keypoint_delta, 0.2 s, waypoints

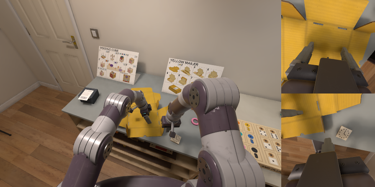R 159 670 384, -2 100 9, 100 2 5, 0. L 58 745 530, 34 94 0, 4 -1 -100, 87. Base. Camera 775, 0 69 72, 100 0 0

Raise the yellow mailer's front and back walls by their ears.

R495521488484498503493501504 L499511499502500502499499502 B500500501
